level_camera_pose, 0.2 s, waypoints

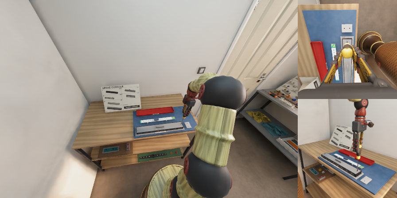R 315 676 563, 0 100 -1, 17 -1 -99, 30. Camera 901, 0 67 74, 100 0 0
R579669391500600499517499401030

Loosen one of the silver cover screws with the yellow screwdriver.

R579667391500600499510499401000
